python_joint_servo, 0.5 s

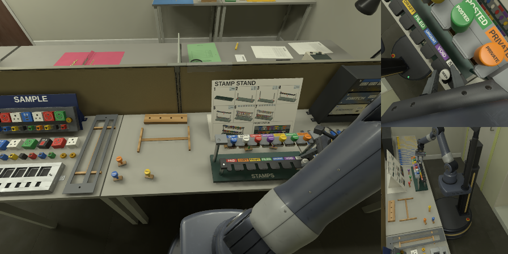R joints 59 39 88 17 67 43, 323 -321 117, 12 32 -94, 94 -35 0, 31. Torso joints 416. Head -3 50. Camera 17 148 717, 64 -3 -77, -5 -100 0
arm.servo_j([1.026, 0.682, 1.529, 0.291, 1.166, 0.755])
arm.gripper.move(0.031)
torso.move(0.416)
head.move(-0.051, 0.871)

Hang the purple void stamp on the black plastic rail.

arm.servo_j([1.009, 0.593, 1.475, 0.236, 1.350, 0.646])
arm.gripper.move(0.036)
head.move(-0.054, 0.872)
